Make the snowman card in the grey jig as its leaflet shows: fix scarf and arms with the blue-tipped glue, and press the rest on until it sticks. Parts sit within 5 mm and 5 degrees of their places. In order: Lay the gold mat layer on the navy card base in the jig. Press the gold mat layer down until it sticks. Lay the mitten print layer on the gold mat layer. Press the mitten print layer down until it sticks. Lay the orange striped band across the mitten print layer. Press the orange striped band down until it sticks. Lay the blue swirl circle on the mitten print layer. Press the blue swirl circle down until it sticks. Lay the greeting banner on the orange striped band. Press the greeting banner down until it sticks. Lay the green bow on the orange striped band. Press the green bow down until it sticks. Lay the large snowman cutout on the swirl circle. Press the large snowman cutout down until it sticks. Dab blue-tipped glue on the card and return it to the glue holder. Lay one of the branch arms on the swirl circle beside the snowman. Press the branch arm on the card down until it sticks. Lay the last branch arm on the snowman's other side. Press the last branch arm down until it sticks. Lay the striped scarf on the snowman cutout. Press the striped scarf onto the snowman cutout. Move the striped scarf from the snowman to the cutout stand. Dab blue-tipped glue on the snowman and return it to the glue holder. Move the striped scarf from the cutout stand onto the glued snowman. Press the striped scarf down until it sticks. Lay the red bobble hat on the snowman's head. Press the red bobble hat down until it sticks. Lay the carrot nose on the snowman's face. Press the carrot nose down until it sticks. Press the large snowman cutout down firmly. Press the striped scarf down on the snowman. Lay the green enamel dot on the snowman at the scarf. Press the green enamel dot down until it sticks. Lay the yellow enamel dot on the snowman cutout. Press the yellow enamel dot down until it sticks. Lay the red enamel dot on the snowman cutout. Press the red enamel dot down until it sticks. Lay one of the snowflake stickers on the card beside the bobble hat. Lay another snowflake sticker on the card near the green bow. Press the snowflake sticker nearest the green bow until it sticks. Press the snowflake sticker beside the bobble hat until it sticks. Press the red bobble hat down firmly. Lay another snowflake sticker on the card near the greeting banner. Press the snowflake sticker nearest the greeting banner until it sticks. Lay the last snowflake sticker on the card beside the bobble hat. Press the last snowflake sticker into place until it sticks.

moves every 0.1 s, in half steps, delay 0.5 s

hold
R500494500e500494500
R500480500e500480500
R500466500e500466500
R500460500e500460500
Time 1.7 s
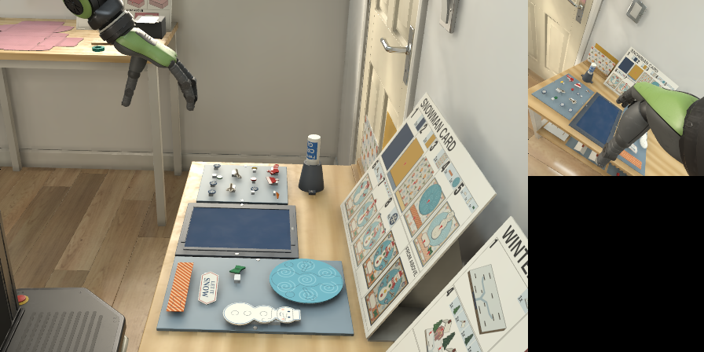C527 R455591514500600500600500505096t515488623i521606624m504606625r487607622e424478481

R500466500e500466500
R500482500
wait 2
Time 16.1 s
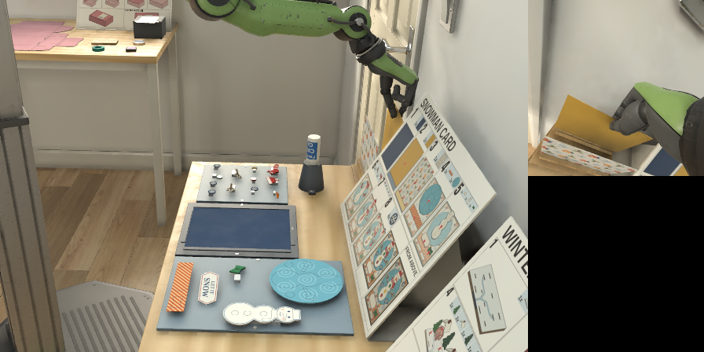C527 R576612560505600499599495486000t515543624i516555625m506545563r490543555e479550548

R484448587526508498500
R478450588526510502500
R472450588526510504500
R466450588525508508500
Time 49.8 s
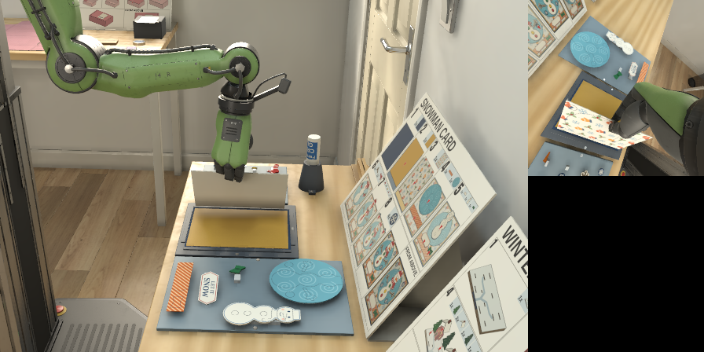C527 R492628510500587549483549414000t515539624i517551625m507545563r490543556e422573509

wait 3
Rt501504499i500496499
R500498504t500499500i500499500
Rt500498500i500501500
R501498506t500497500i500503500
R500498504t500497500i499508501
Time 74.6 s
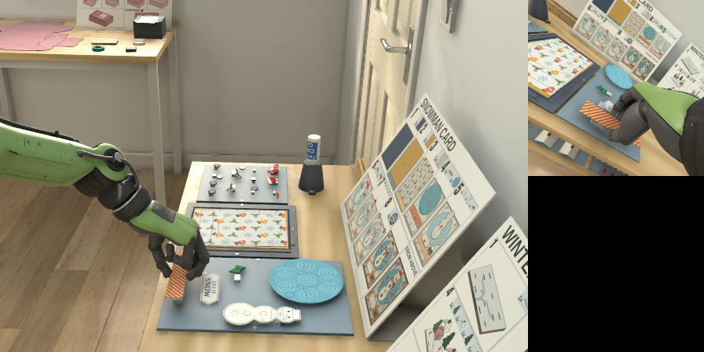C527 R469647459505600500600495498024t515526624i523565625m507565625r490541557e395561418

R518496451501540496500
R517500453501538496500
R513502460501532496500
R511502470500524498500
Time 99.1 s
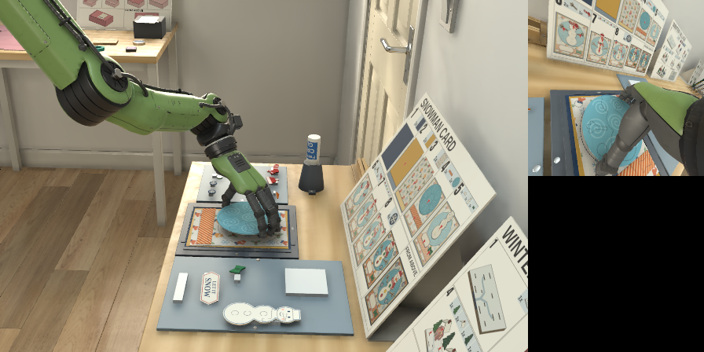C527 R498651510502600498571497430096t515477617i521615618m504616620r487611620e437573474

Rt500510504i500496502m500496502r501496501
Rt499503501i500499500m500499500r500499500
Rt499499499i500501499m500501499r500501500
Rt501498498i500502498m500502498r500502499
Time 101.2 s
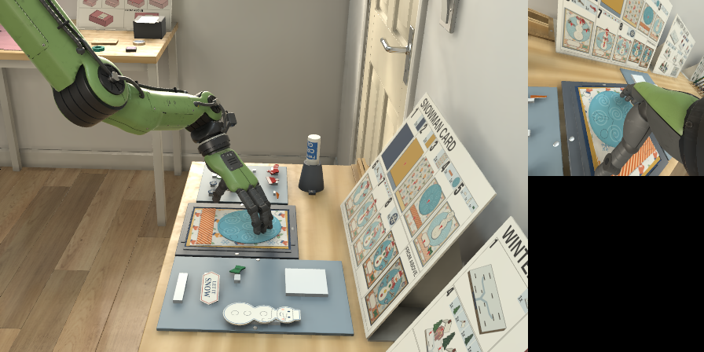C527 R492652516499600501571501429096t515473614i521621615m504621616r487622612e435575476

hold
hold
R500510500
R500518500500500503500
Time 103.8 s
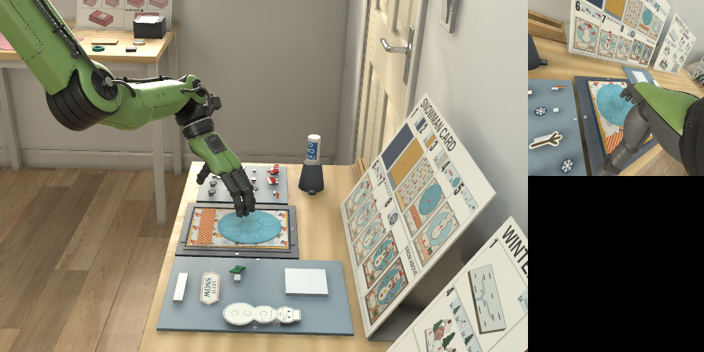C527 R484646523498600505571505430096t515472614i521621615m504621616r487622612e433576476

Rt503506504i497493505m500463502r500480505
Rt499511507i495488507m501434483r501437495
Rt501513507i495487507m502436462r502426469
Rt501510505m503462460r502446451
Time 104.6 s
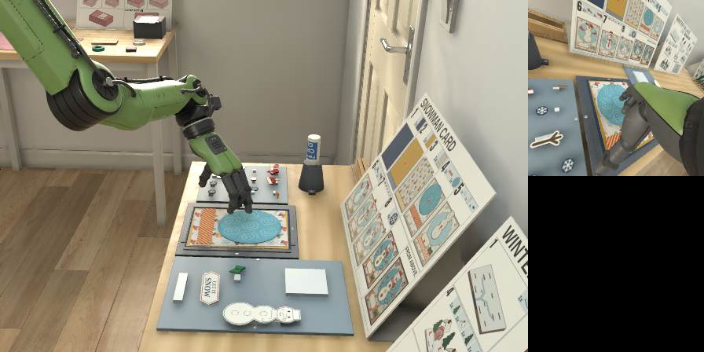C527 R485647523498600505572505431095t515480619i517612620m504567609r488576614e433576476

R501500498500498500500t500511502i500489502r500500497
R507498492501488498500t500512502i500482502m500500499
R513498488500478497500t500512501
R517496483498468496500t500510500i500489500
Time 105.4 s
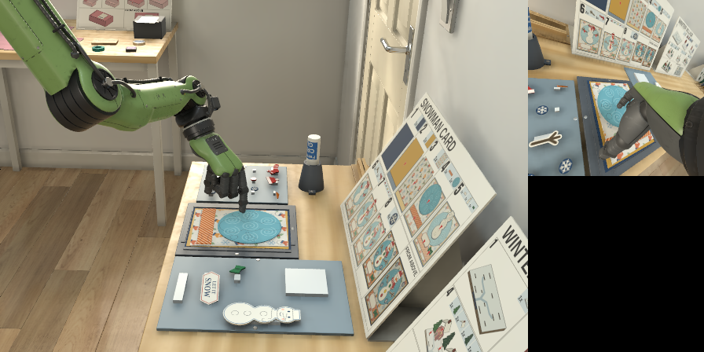C527 R486646522498600505575505435055t515498625i515591626m506544574r490540566e433576475

R520502483495462496500t500498500i500498500
R520502483495462496500t500506499i501487498m500500499r500500499
R517504483495462496500t500503500i500499500m499500500r500501500
R515502486495468496500m500500501r500500501
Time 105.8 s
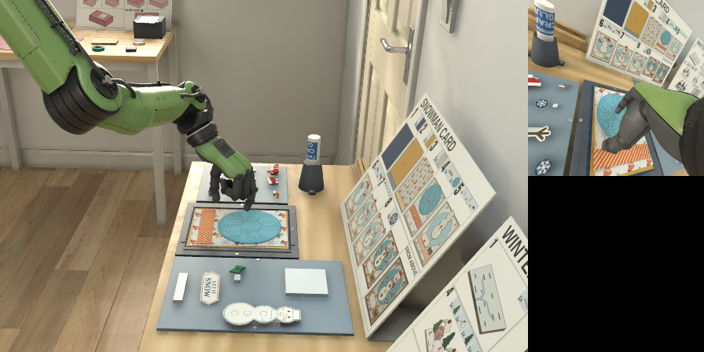C527 R490646519499600502590502456036t515510625i515578626m506544574r490540566e435574466

R512502489497476497500t499502500m500500501r500500501
R507500495498488499500t500501500
hold
R500500500500500500500
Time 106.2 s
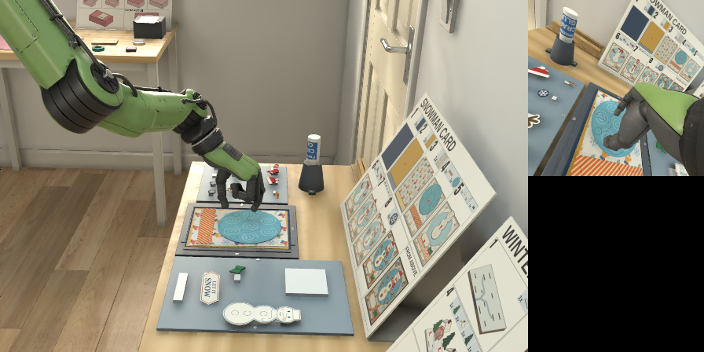C527 R494646515502600499598498482026t515516625i516570625m506544574r490540565e437570459

hold
B498500499
B491500499
R498498499 B479500500
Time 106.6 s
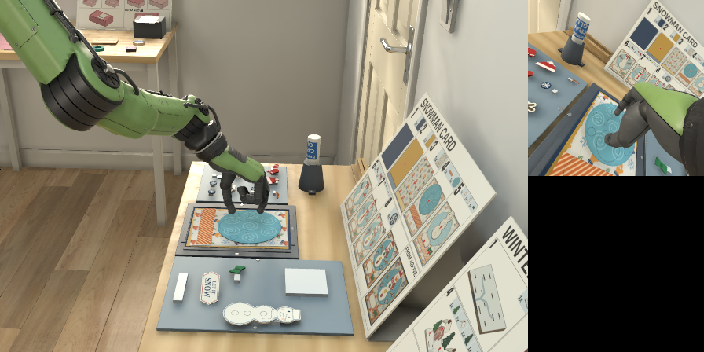C527 R496647513504600497600496497026t515518625i515575626m506544575r490540566e439567455

B464500501
B452500501
B442500501
B437500501
B434500501
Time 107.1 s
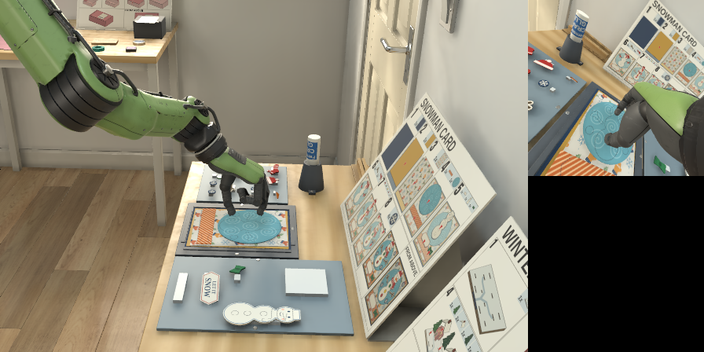C527 R496647511504600497600496496026t515518625i515575626m506544575r490540566e438567454

B435500500
B439500500
B446500500
B456500500
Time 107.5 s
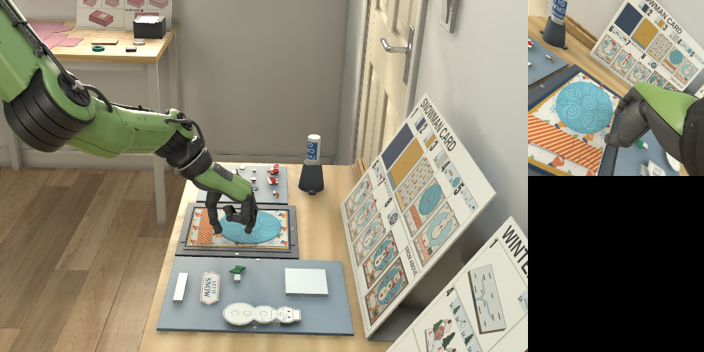C527 R489646491504600497600496496026t515518625i515575626m506544575r490540566e433567436

B468500500
B483500500
hold
hold
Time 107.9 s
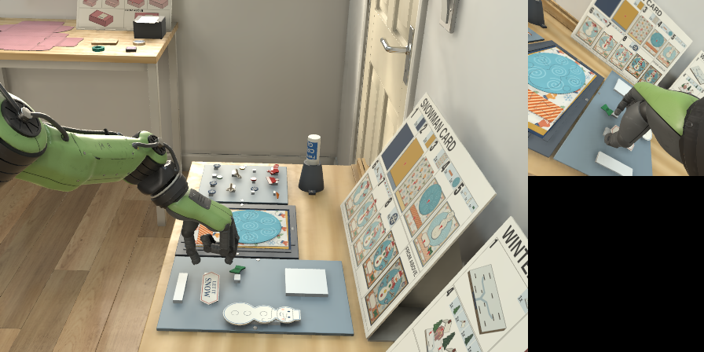C527 R482646466504600498600496496026t515518625i515575626m506544575r490540566e425567411

hold
hold
hold
hold
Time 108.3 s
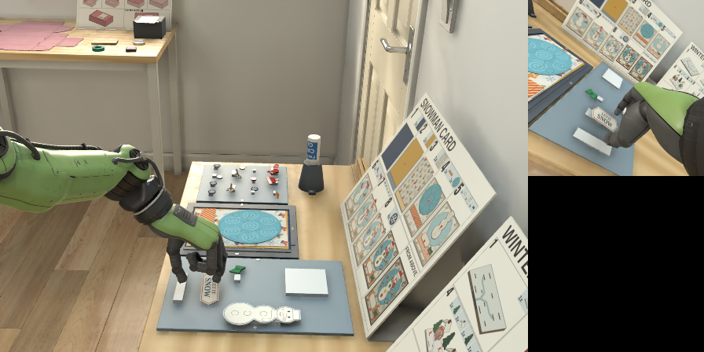C527 R478646455504600498600496497026t515518625i515575626m506544575r490540566e421567398

hold
hold
hold
hold
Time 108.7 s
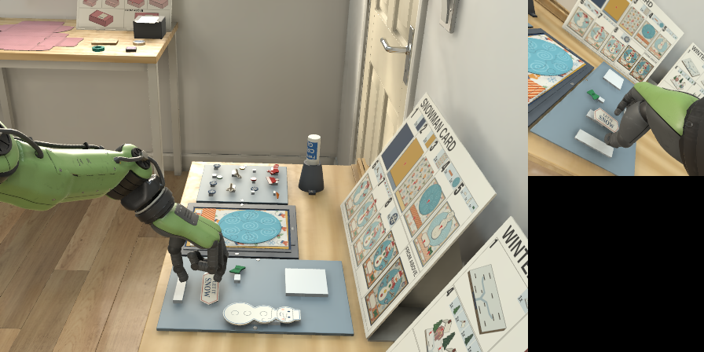C527 R478646456504600497600496497026t515518625i515575626m506544575r490540566e421567398

hold
hold
hold
R513504506498498499500
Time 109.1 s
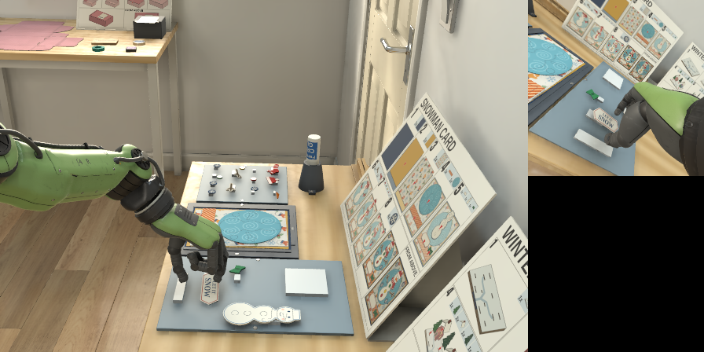C527 R478647456504600497600496496026t515518625i515575626m506544575r490540566e421567398

R524508512497498500500
R521514513499498502500
R510518506502498501500
R504520498504496501500
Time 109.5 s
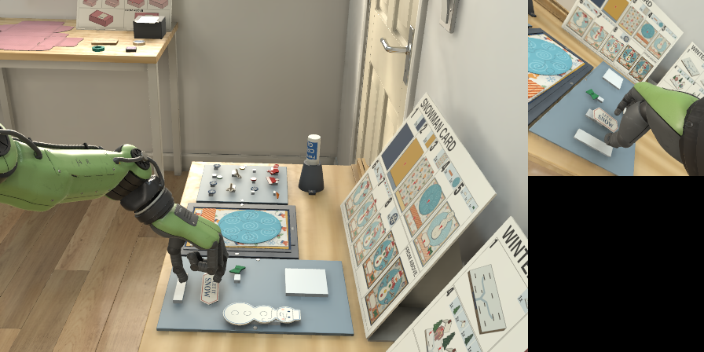C527 R478646456504600497600496496026t515518625i515575626m506544575r490540566e421567398

R500520497
R500516497503498503500
R500512500
R502506501
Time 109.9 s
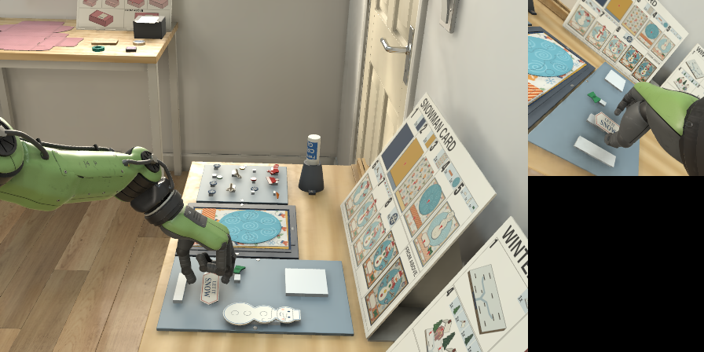C527 R482649458504600496600496498026t515518625i515575626m506544575r490540566e421569402

R500504500t500501500
hold
Rt502499500
R505500497t503498500
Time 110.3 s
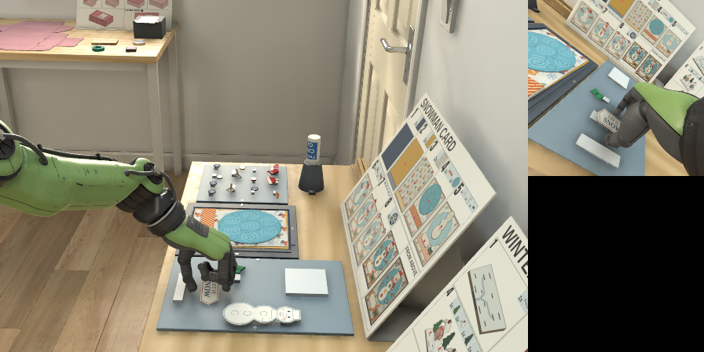C527 R482653457502600499600498500026t515518625i515575626m506544575r490540566e420570403

R505490497498502499500
R507476495495504496500t504497501
R507464498494504495500
R501464498495504496500t499500500
R498476499497502497500
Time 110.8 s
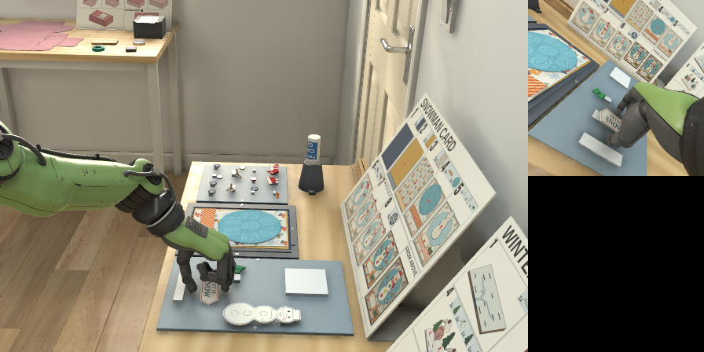C527 R481653458502600499600498500023t513521624i515575626m506544575r490540566e420570404

hold
hold
hold
Rt500499500i500502500
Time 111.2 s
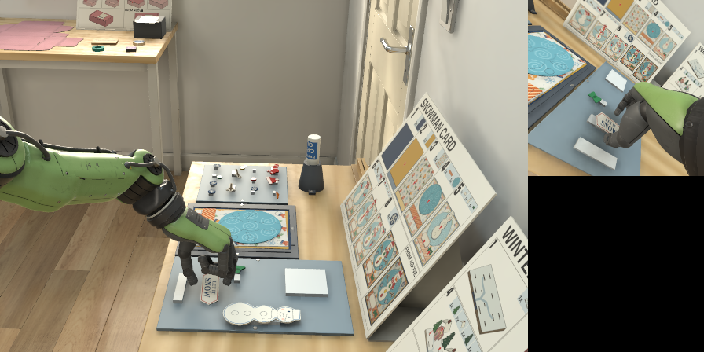C527 R482648458504600496600496498026t516518625i515575626m506544575r490540566e421569402

Rt500493501i501509501m499501509
Rt500482502i501520501m498514535
Rt500474500i504522500m498537547
Rt500477497i507519497m499557537
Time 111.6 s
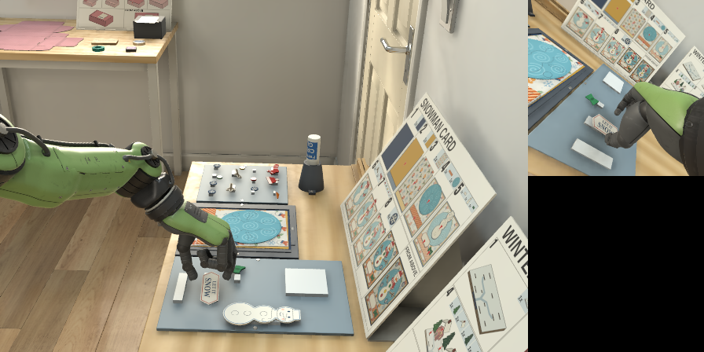C527 R482646457505600495600495497025t515519624i515575626m506544575r490540566e422568401

Ri507512497m502543516
Rm502525501
Rm502512499
hold
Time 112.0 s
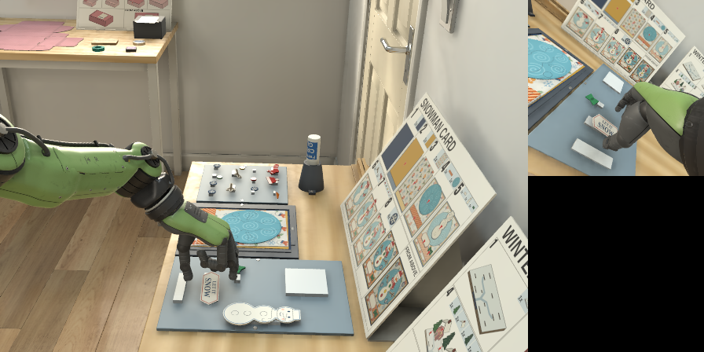C527 R482646457505600495600495497048t515506626i516590627m505548599r490540566e422568401

Rt500504501i500497501m500497500
R491500498502498501500t500515501i500485501m500487500
R480502493504498501500t500517501i500484501m500487500
R481502492504498501500t500514500i500488500m500487500
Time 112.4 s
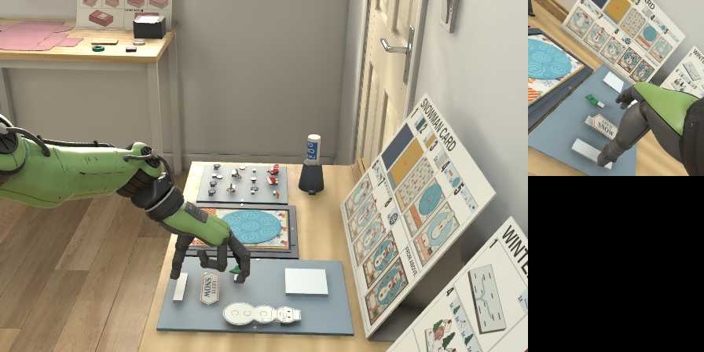C527 R482646457505600495600495497096t515488623i524606624m506601625r490540566e422568401

R490500497t500513500i500488500m500487500
Rt500514500i500487500m500488500
R499500502t500507500i500488500m500488500
Rt500504500i500495500m500495500
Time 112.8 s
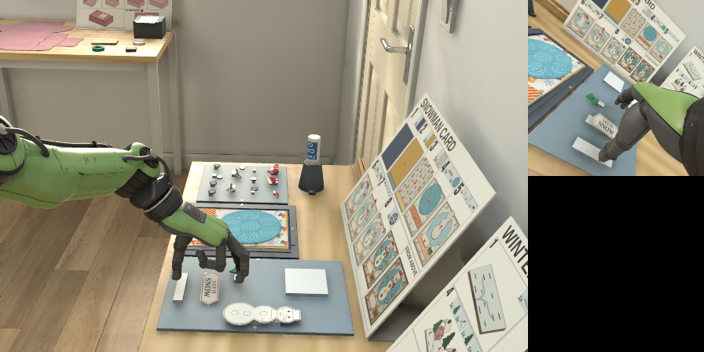C527 R481647457504600496600495498084t515497624i524596626m506596625r490540566e421568401

Rt500503500i500497500m500496500
hold
Ri500498500m500498500r500500499
Rt501511498i500493499m500494499r500500497
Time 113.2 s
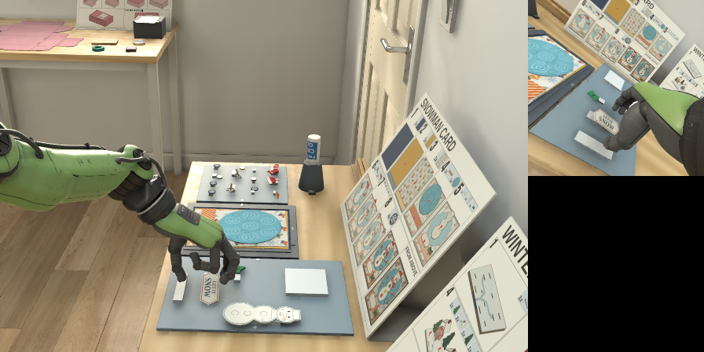C527 R479647457504600498600496498050t515515624i524580625m506581625r490540566e421567398

Rt500503500i500498500m500499500r500500499
R502502501t500498500i500502500r500500501
R512506505m500503501
R519510508i500502500
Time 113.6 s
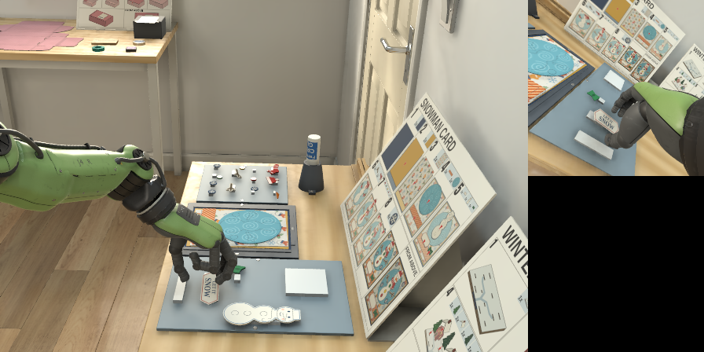C527 R479647456504600498600496498042t515518624i524575625m506576625r490540566e421567398

R516514509
R507518504502498501500
R503518500
R500518497503498503500
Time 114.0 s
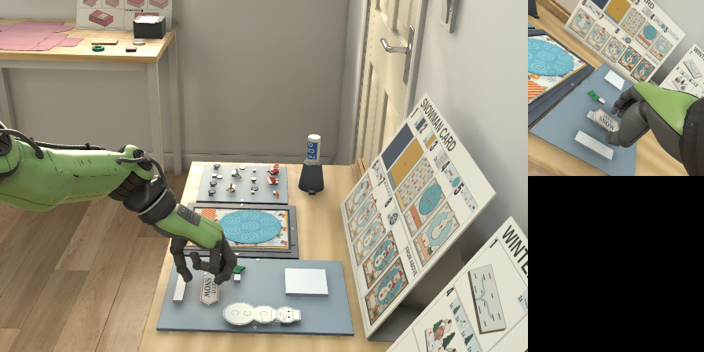C527 R479647457504600497600496498038t515521624i524574625m506574625r490540566e421567398

R500516497
R500512500
hold
R500504500
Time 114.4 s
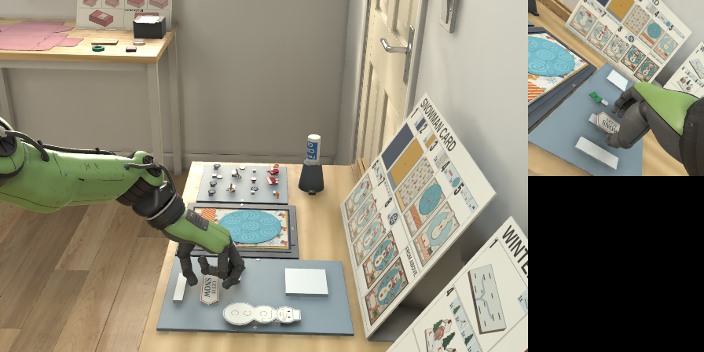C527 R482650458503600498600497499041t515519624i524575625m506575625r490540566e421569402

Rt502499501
hold
R503502497500500500500
Rt503497501
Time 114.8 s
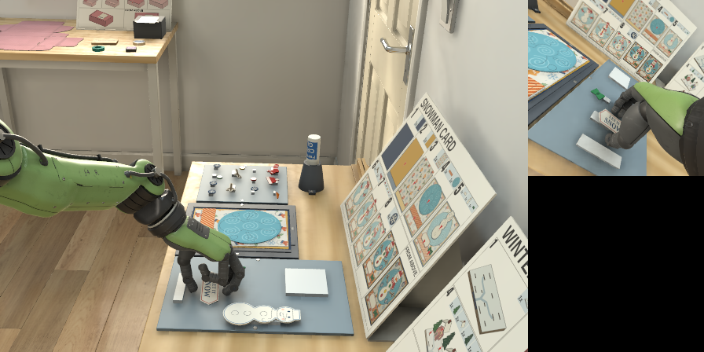C527 R482653458502600499600498500041t514519624i524575625m506575625r490540566e420570403

R507502495t504496502
Rt505495502
Rt505494502
R507502495t506494501
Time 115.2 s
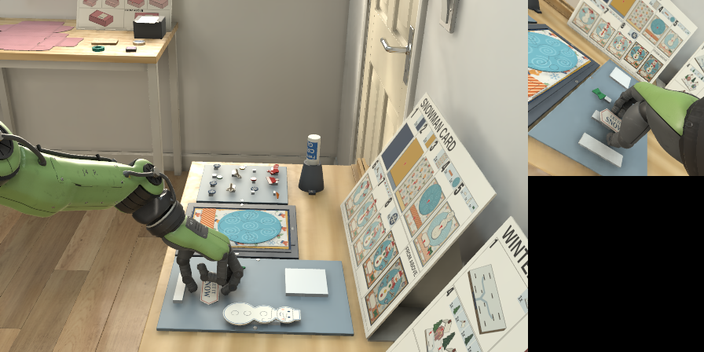C527 R481653458502600499600498500039t513521624i524575625m506575625r490540566e420570404

Rt506493501
Rt507492501
hold
R507500495t507491501
R507488495498502499500t508491501
R507476498497504497500t507490501
R508464499495504496500t502496500
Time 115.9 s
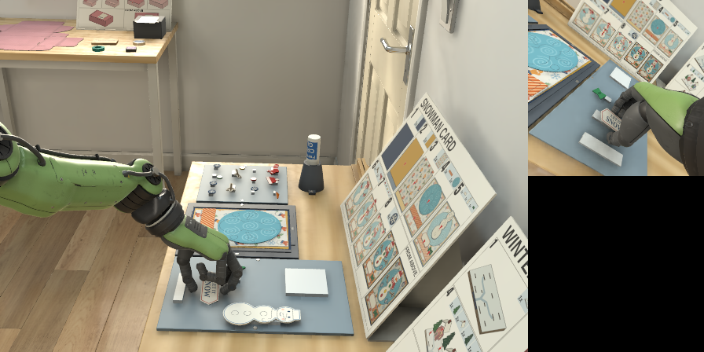C527 R481653458502600499600498500038t513522624i524575625m506575625r490540566e419570403

R501466498495504496500t496503500
R500478497t495505499
R501490498t496505499
hold
Rt499501500
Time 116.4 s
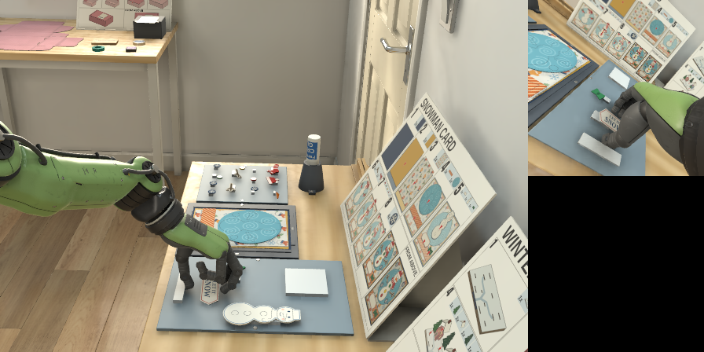C527 R482651458503600498600497499046t520514625i524575625m506575625r490540566e420570402

hold
Rt499497501i499505501m500496498
Rt500488502i497515502m499483488
Rt500477500i495524500m499470468
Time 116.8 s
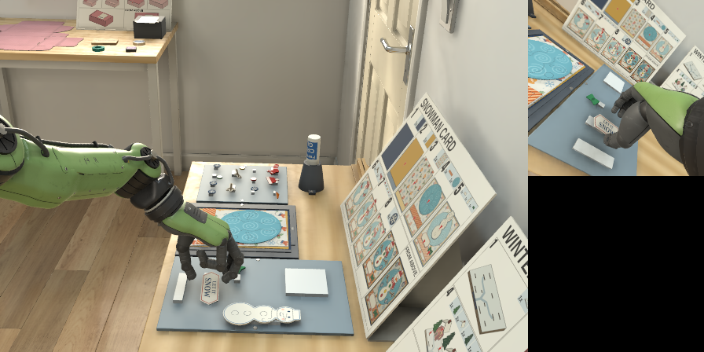C527 R482647458505600496600495497042t516518624i524575625m506575625r490540566e422568401

Rt500475498i494523498m500475459
Rt500481497i494515497m501488465
Rm501498485
Rm500499494
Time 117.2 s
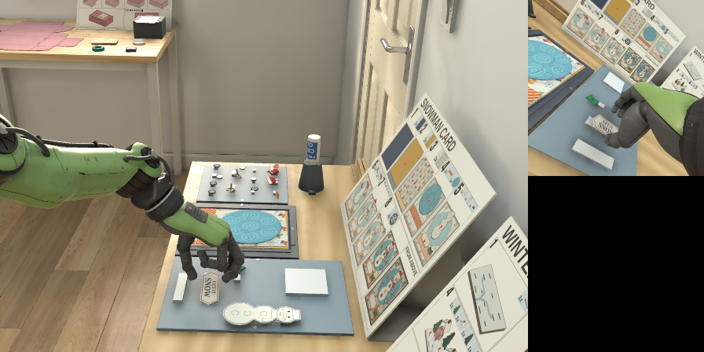C527 R482646458505600496600495497043t515517625i523578626m506572624r490540566e422568401

Ri500501500m500500496
R497500500t500508501i500496501
R487500494t500512501i500489501
R478500489502498501500t500515501i500486501
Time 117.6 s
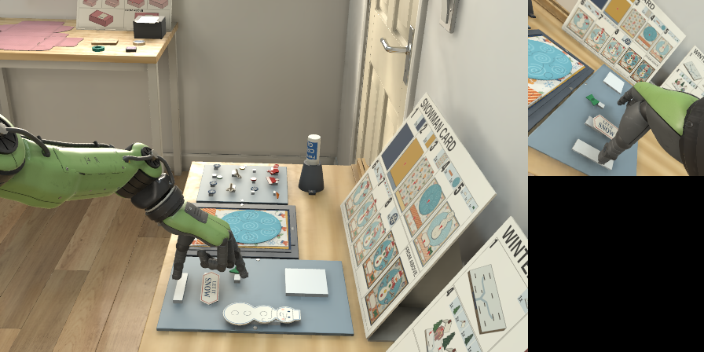C527 R482647458505600496600495497070t515489623i516604624m506544579r490540566e422568401

R484500491t500513500i500487500
R493500496t500513500i500487500
Rt500513500i500487500
Rt500502500i500496500
